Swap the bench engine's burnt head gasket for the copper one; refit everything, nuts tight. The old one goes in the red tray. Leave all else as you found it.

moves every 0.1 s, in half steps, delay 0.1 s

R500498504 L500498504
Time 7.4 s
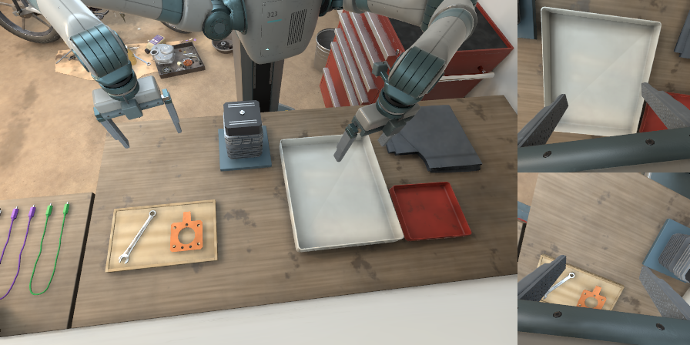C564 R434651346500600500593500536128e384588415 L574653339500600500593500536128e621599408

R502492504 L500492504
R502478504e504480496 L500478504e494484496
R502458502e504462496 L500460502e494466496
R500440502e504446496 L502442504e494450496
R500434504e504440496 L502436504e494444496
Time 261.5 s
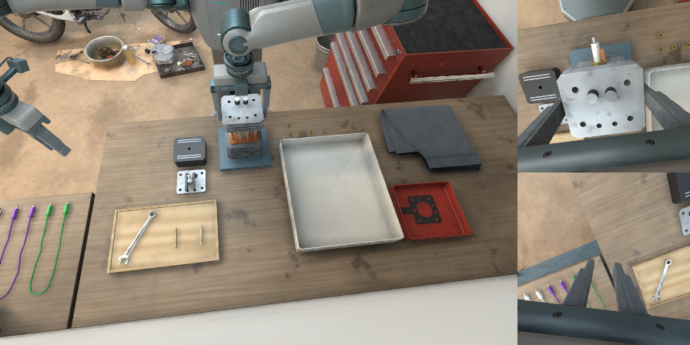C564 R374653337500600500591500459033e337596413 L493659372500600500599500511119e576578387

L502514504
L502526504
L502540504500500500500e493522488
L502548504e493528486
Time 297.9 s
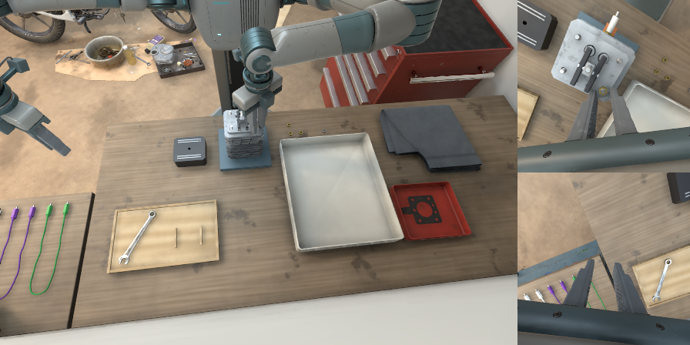C564 R374653337500600500591500459033e337596413 L504663364500600500568500574020e586589387

L503498512500352502500e493458515
L501498512500352502500e491460513
L501498512500350502500e489458513
L499498512500350500500e485458513
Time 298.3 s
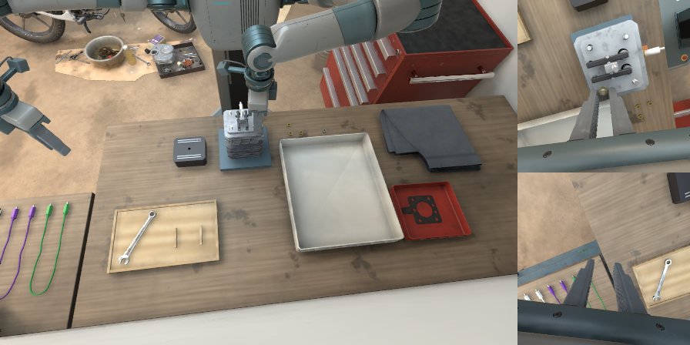C564 R374653337500600500591500459033e337596413 L504663365500600500493500600018e585582389

L497498512500350500500e481456513
L495498510500358500500e477456514
L496498506500396500500e483468509
L500498504500450500482
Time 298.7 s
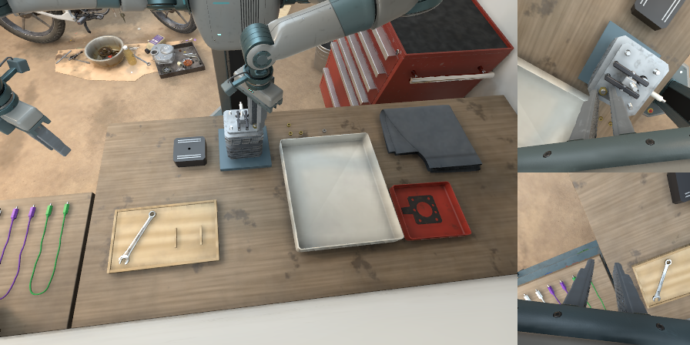C564 R374653337500600500591500459033e337596413 L504663367500600500422500562018e582575392

L504498502500524500500
L508498497500584500500
L508498495500626500500
L508498493500642502500e517548483
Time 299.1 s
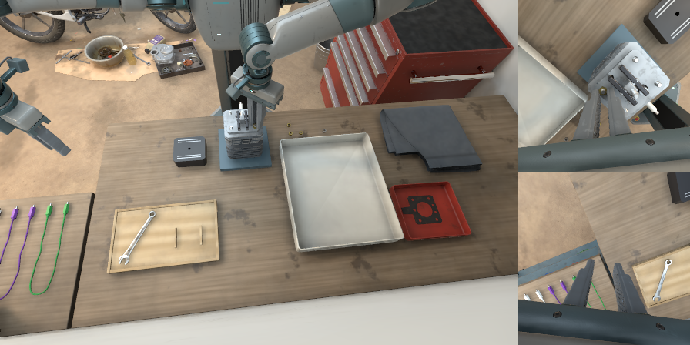C564 R373653337500600500591500459033e337596413 L504663367500600500419500558012e582574392

L506498494500648502500
L503498492500648502500
L501498492498650500500
L499498492498650500500e503544484
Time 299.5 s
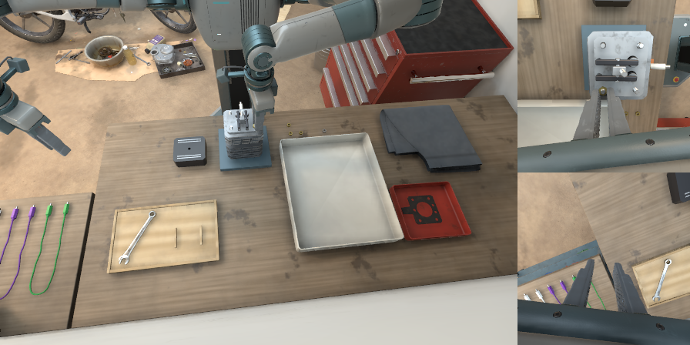C564 R374653337500600500591500459033e337596413 L505663365500600500485500599012e585582389

L497498492500650500500e503540486
L496498494500642500500e499536486
L498498496500604500500
L500498500500550500510
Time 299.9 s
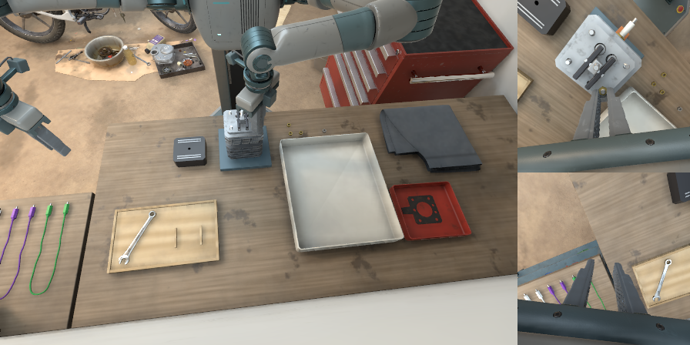C564 R374653337500600500591500459033e337596413 L504663364500600500555500583012e586589387

L502498504500476500506
L505498508500416502500
L507500512500376502500e499470512
L507498512500358500500e497462514
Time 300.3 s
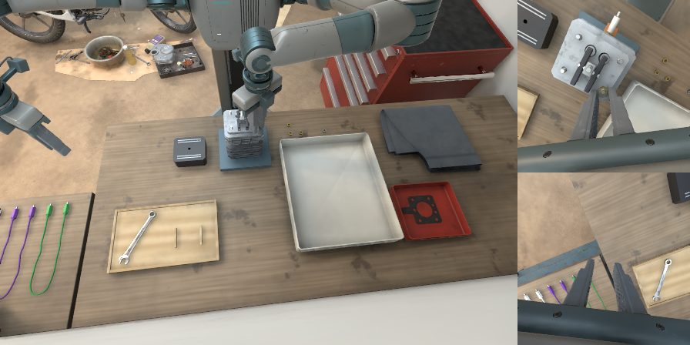C564 R374653337500600500591500459033e337596413 L504663364500600500567500574018e586589387

L505498512500352500500e493458515
L501498512500350500500e491458513
L499498512500350500500e487458513
L499498512498350500500e485458513
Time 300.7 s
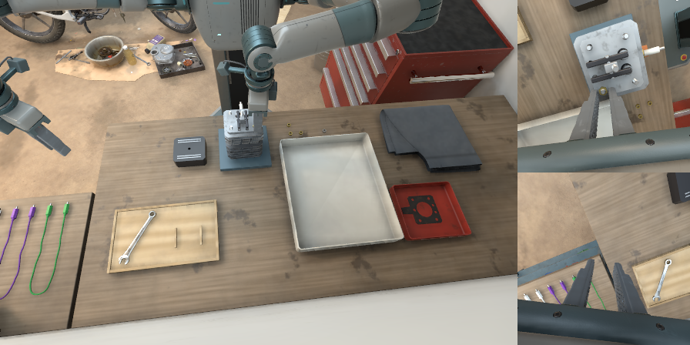C564 R374653337500600500591500459033e337596413 L505663365500600500493500600018e585583389

L497498510498350500500e481456513
L497498508498358500500e481458513
L496498506500396502500e483470509
L498498504500448502482
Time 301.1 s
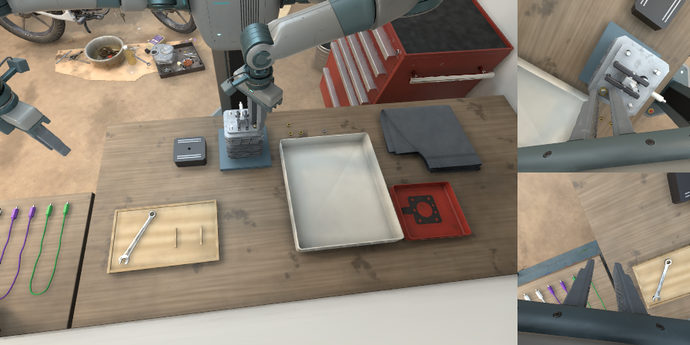C564 R374653337500600500591500459033e337596413 L504663367500600500422500562018e583575392

L502498502500518500500
L506498500500576500500
L508498497500612500500
L508498495500628500500e515544483
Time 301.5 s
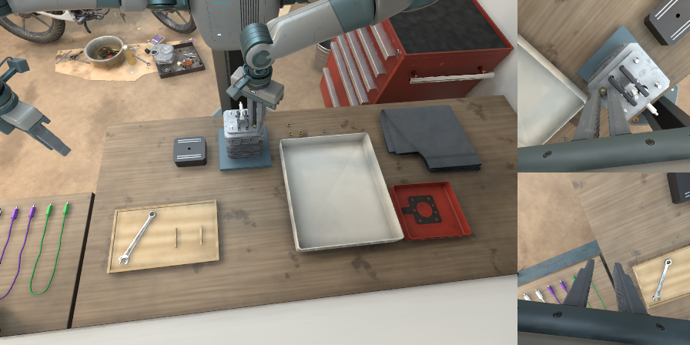C564 R374653337500600500591500459033e337596413 L504663367500600500417500556012e582575392

L508498495500632500500e513542485
L506498494500634500500e509540485
L504498494500634500500
L502498494500634500500
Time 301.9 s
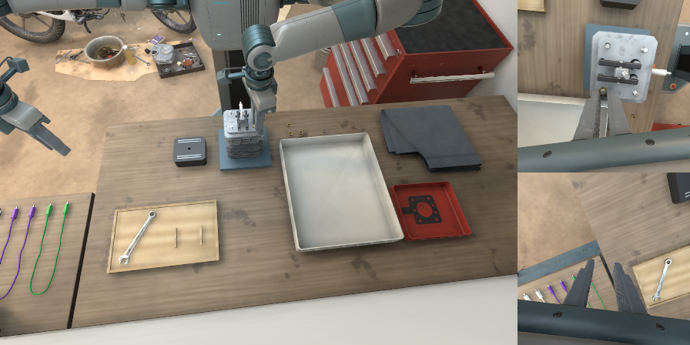C564 R374653337500600500591500459033e337596413 L504664366500600500466500594012e585581390

L500498494500634500500
L500498494500634500500e499536486
L498498494500634500500
L498498496500628500500
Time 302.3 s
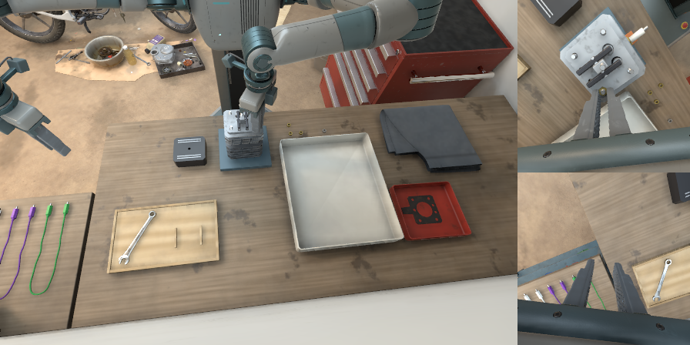C564 R374653337500600500591500459033e337596413 L504664364500600500548500588012e586588387

L498498498500592500500
L500498500500552500500
hold
hold
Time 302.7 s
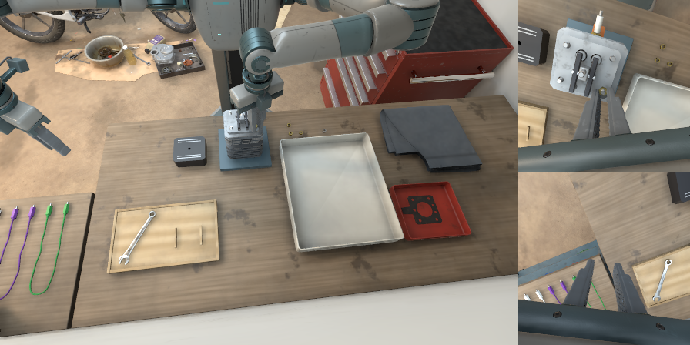C564 R374653337500600500591500459033e337596413 L504664363500600500588500548012e586592386

hold
hold
L502498502498500500510
L502498502498500500506
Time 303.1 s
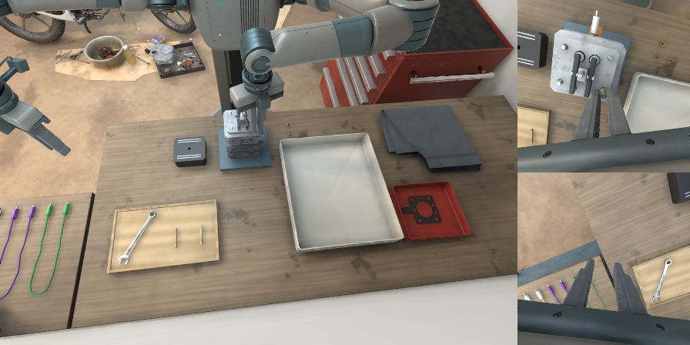C564 R374653337500600500591500459033e337596413 L503664363500600500589500546012e586592386

hold
hold
L500494502
L502484504
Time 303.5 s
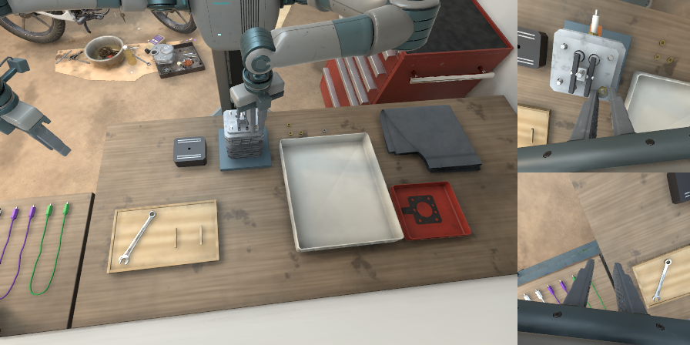C564 R374653337500600500591500459033e337596413 L504664363500600500589500546018e586592386

L502474504
L502464504
L509452507500496500500
L519440517500486500500e513462519
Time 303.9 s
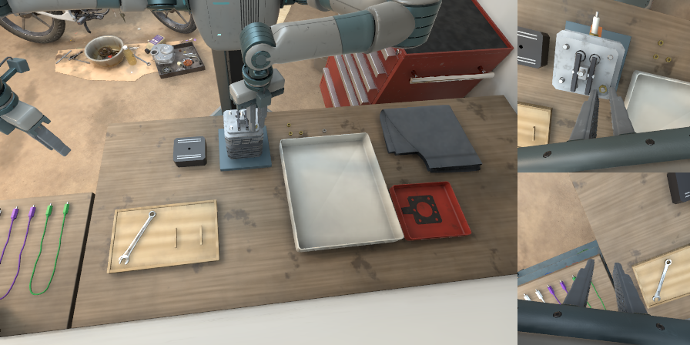C564 R374653337500600500591500459033e337596413 L504660363500600499589500546018e586590386

L541454533500470500500e536464529
L568492555500448500500e565478541
L588544570500428500505e586506544
L594586575502416502500e592528543
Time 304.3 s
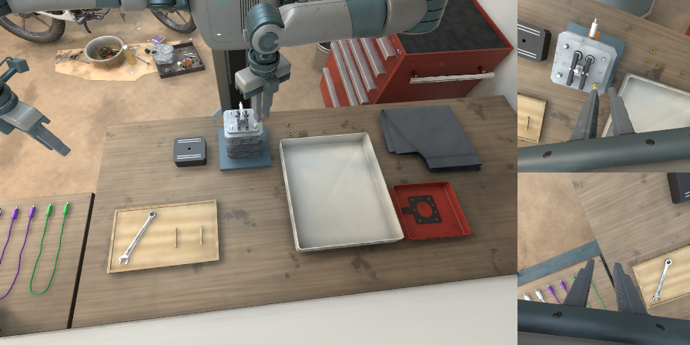C564 R373653337500600500591500459033e337596413 L507653366500600499584500554018e591585391

L590614573502410502500
L584630570502408500500
L577636564500408500500
L571638559500408500500
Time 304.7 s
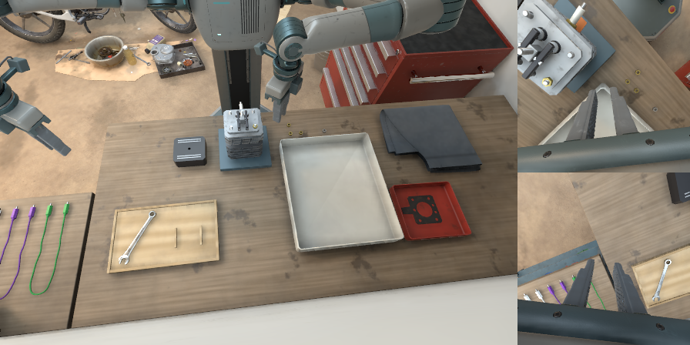C564 R374652337500600500591500459033e337596413 L523670379500600500546500589023e605590397

L558626550500418500500e547572516
L541604537500434500500e531564508
L524570522500456500500e516542503
L513538511
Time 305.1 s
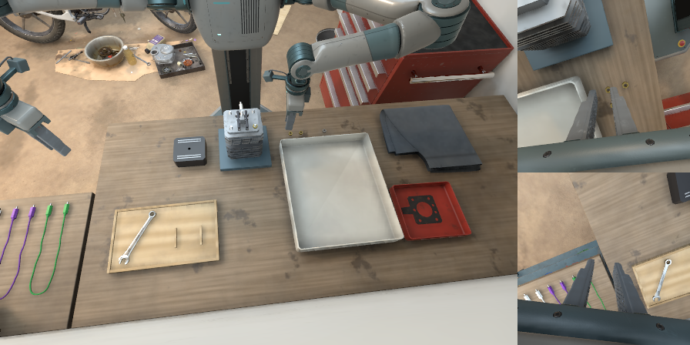C564 R374653337500600500591500459033e337596413 L533691387500600500500500600023e614602400

hold
L502504504
hold
hold
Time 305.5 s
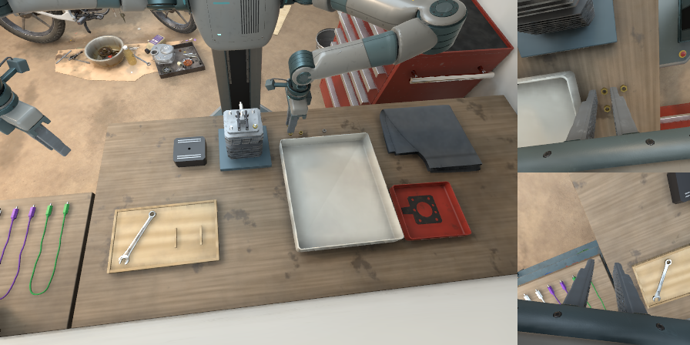C564 R374653337500600500591500459033e337596413 L534696388500600500490500600023e615605401

L500510502
L500522502
L500540502
L502552502
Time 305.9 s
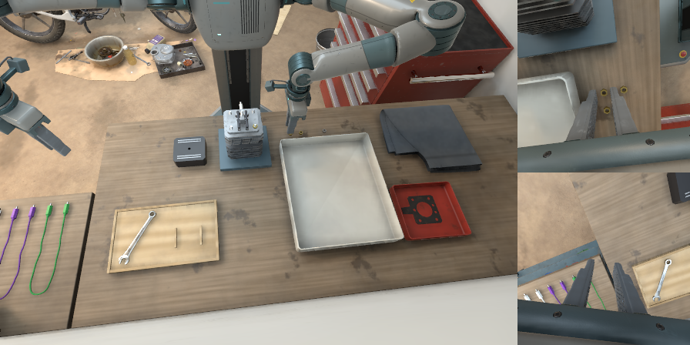C564 R374653337500600500591500459033e337596413 L534698388500600500490500600023e615606400

L502546502
L502534502
L502518502
hold
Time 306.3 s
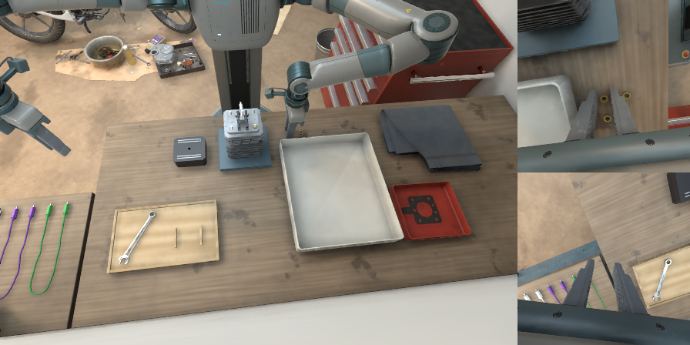C564 R374653337500600500591500459033e337596413 L534705388500600500490500600023e614612399

hold
hold
L502498502500502500477
hold
hold
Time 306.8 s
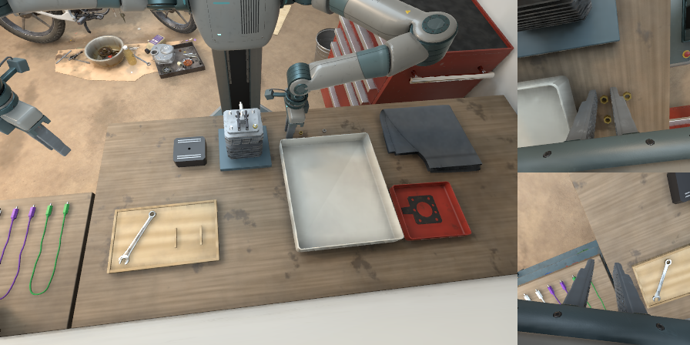C564 R374653337500600500591500459033e337596413 L534706388500600500490500600014e614612399

hold
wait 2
L498482502500498502500
L494460500500496502500e496470502
L484422497500488500500e490446499
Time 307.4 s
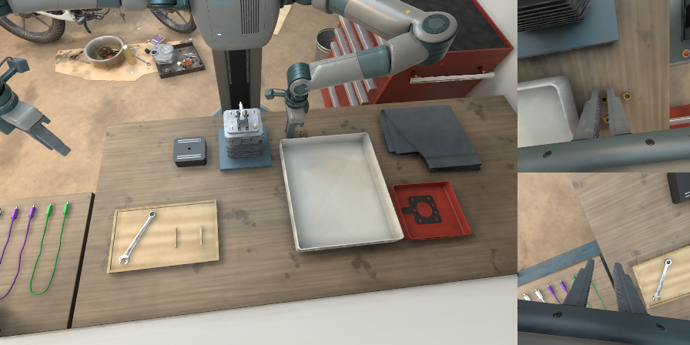C564 R374653337500600500591500459033e337596413 L534705388500600500491500600012e614612399

L469388494500478500500e478422496
L453362492500468500500e461406491
L441352488500460500500e449398490
L435346487500456500500e439396491
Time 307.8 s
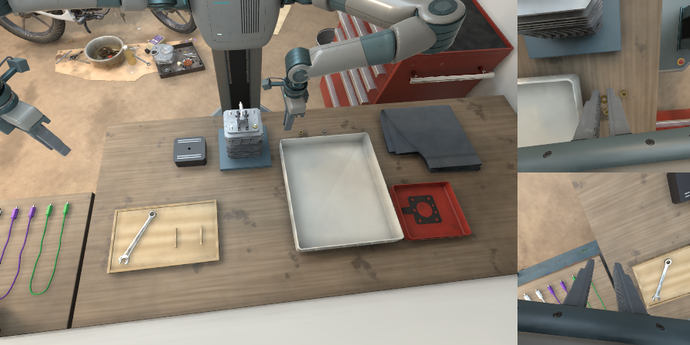C564 R374652337500600500591500459033e337596413 L531693387500600500483500599012e611601399

L431346487500456500500e435394495
L421352486500456500500e425396494
L410362483500456500500
L390384478500454500500
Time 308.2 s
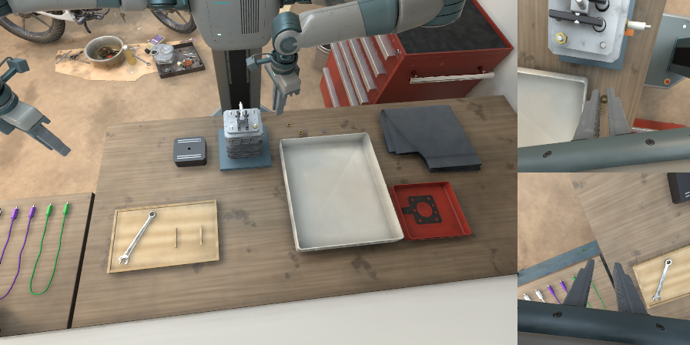C564 R374653337500600500591500459033e337596413 L519666384500600500458501591012e601584398

L374408473500454502500
L361444470500456502500
L359476471500458502500e359468465
L382514475498466502500
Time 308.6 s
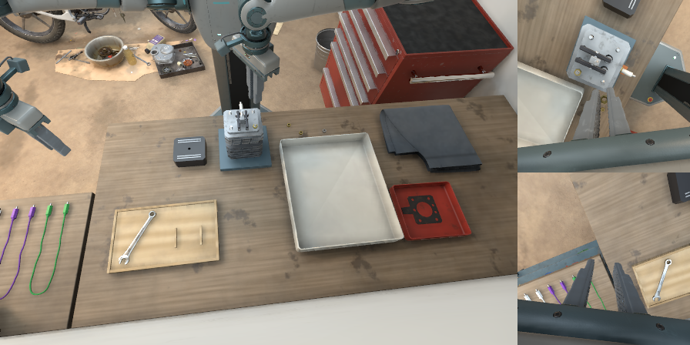C564 R374653337500600500591500459033e337596413 L500649380500600500436500577012e582571394

L414544482498476502500
L451556492498486502500
L480554498
L496536500
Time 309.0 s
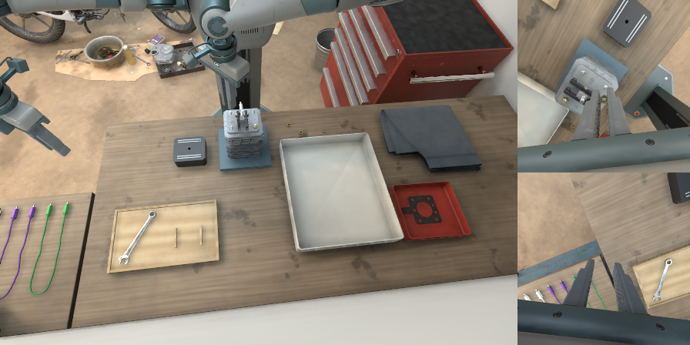C564 R373653337500600500591500459033e337596413 L483654376500600500424500565012e566571389

hold
hold
hold
hold
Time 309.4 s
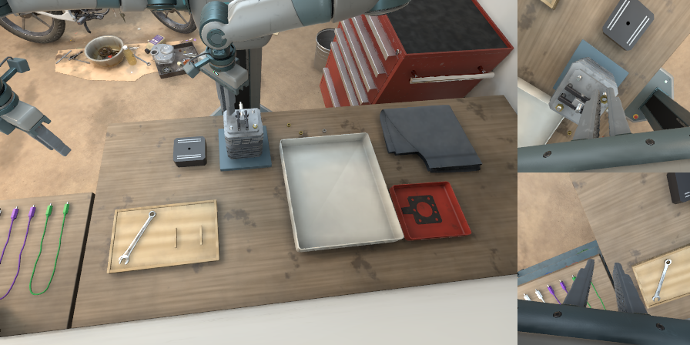C564 R374653337500600500591500459033e337596413 L482658376500600500424500565012e565573387

hold
L502502502
L502506502
L502512502
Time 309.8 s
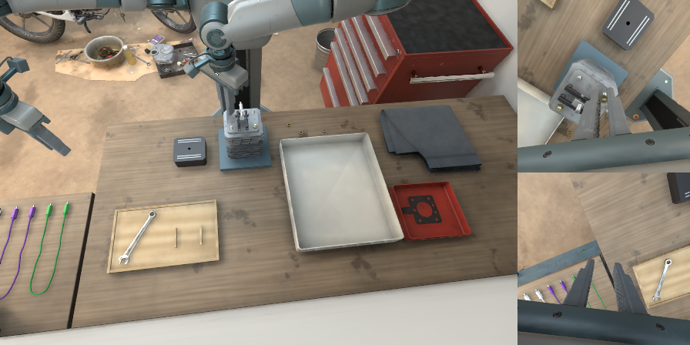C564 R374653337500600500591500459033e337596413 L482659376500600500424500565012e565573387

L502514502
L502514502
L500510502
L500506504
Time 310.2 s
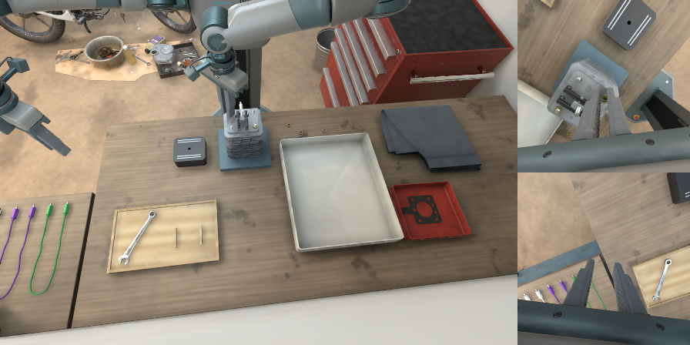C564 R374653337500600500591500459033e337596413 L482661376500600500424500565012e565574386

hold
hold
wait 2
L502500502
L502502502
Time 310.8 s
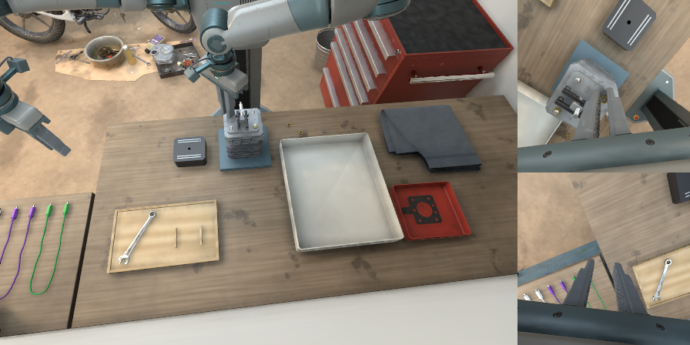C564 R374653337500600500591500459033e337596413 L482662376500600500424500565012e564575386

L502504502
L502504502
hold
L502500502498506500500
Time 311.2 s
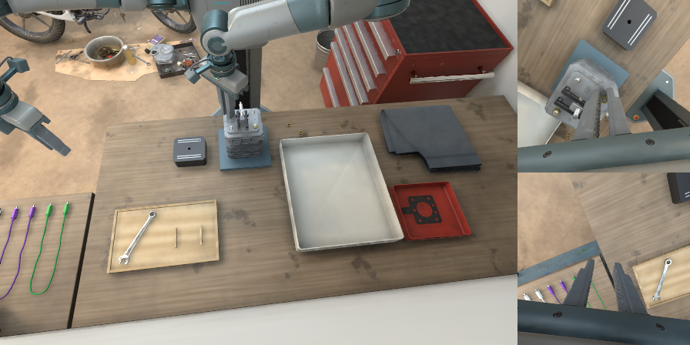C564 R374653337500600500591500459033e337596413 L482663376500600500424500565012e564575386

L500500504500540500500
L498500506500580500500
L499500508500610500500e503536484
L499500510500624500500
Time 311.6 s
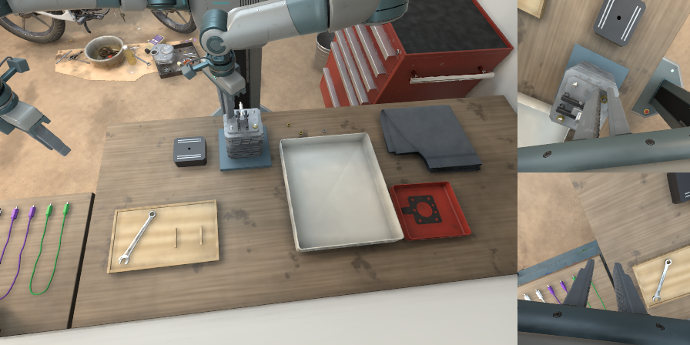C564 R374653337500600500591500459033e337596413 L482663376500600500442500582012e564577385

L499500510500628500500
L501500510500628500500
L503500510500628500500
L505500510500628500500e507542485
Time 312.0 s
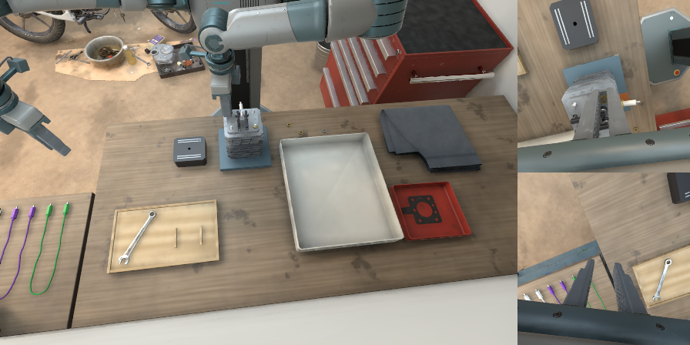C564 R374653337500600500591500459033e337596413 L481663377500600500509500600012e565583383

L505500510500628500500e507538487
L507500510500628500500e507536489
L507500508500630500500e507538489
L509500507500622500500e507534491
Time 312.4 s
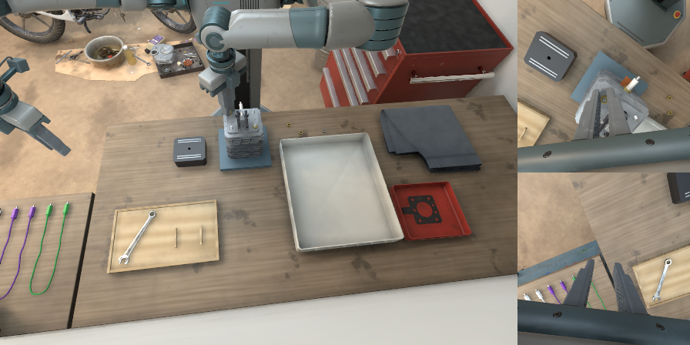C564 R374653337500600500591500459033e337596413 L482663378500600500573500569012e567589381

L506500506500590500500e503530492
hold
hold
hold
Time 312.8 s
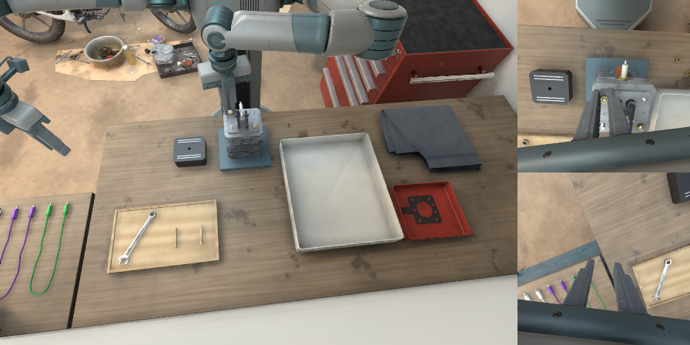C564 R374653337500600500591500459033e337596413 L483663379500600500596500528012e568593380

hold
hold
L498500502500454500510
L496498500500408500506e492478505
L494498498500370500500
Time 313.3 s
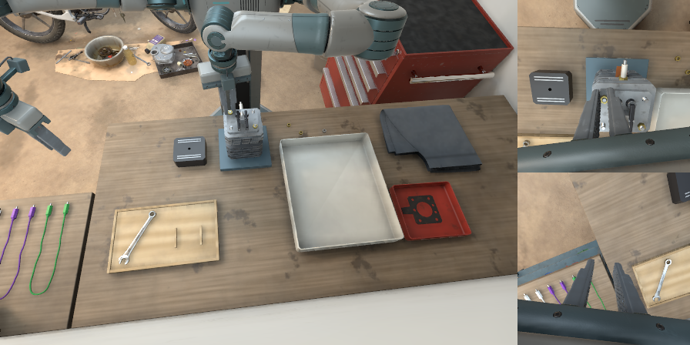C564 R374653337500600500591500459033e337596413 L483663379500600500595500531014e568594379

L494496494500356502500e489460511
L498498494500352502500
L500498494500350502500
L501498492500350500500e491458515
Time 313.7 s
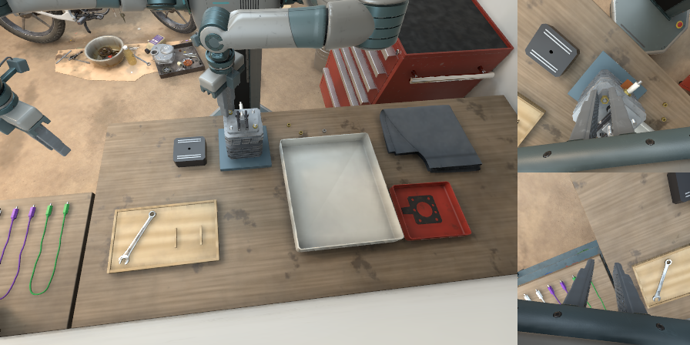C564 R373653337500600500591500459033e337596413 L481663378500600500548500588018e566587381

L501498492500350500500e489454517
L503498492500350500500
L504498496498358500500
L506498498498396500500
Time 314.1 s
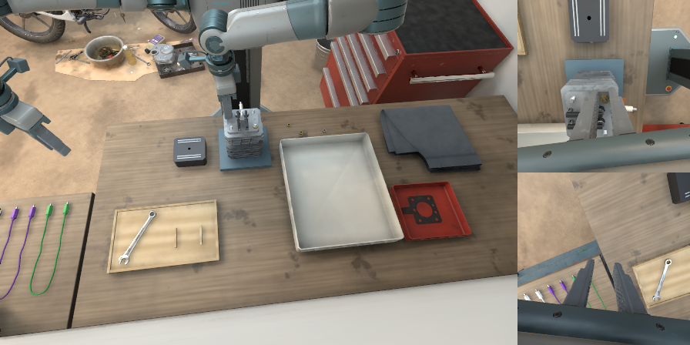C564 R374653337500600500591500459033e337596413 L481663376500600500467500594018e565580384

L504498500498450500482
L502498504500524500500
L499498508500586500500
L499498510500626500500e507542481
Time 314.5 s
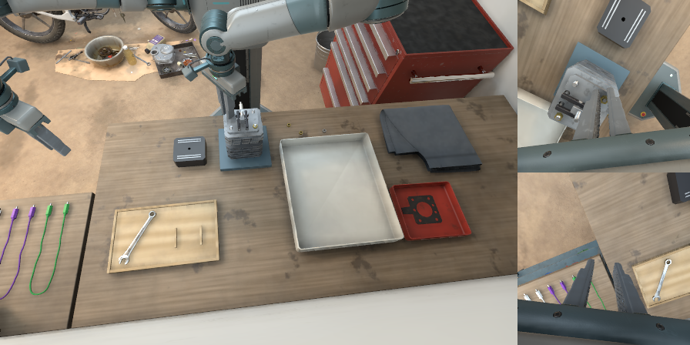C564 R374653337500600500591500459033e337596413 L482663376500600500433500575012e564577385

L499498512500642500500e507544481
L501498512500648500500e507546481
L503498512500648500500e507548483
L505498512502648500500e509550483
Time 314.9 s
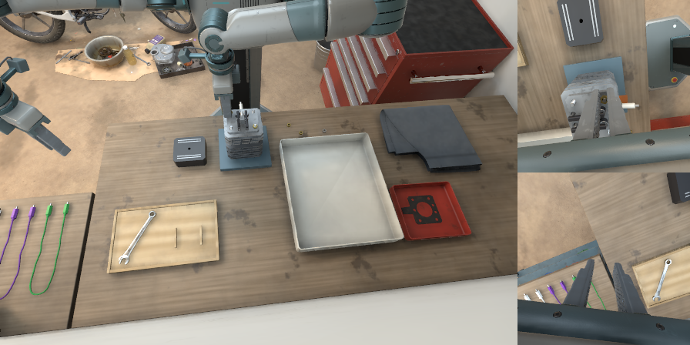C564 R374653337500600500591500459033e337596413 L481663377500600499501501600012e565583383

L507498512502648500500e507546485
L509498509500650500500e507544487
L511498507500642500500e507540489
L508498505500604500500
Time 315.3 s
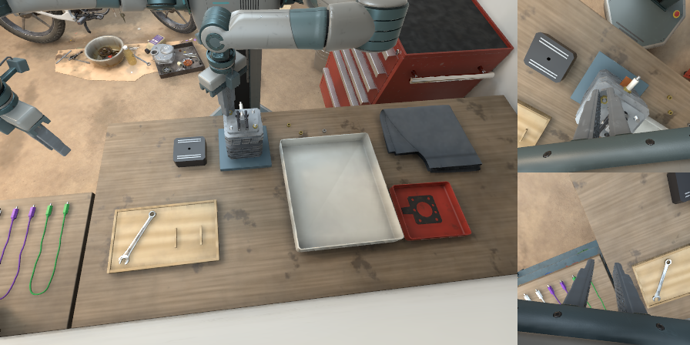C564 R374653337500600500591500459033e337596413 L482663379500600500574500567012e567590380

L504498504500550500510
L500498502500476500506
L496498500500416500500
L494498496500376500500e488468507
